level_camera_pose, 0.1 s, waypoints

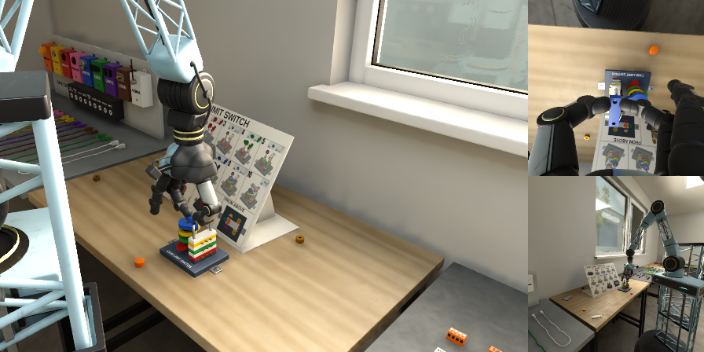R -137 506 850, 0 100 0, -73 0 68, 12, tips 0 -20 158, 30 94 176, 0 16 160, -30 95 176. Camera 636, 1 43 90, 100 -3 0
R466627463500600500427500568012t500500500i500500500m500500500r500500500

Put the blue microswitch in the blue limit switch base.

R466628463499600502428498569000t500503498m500494497
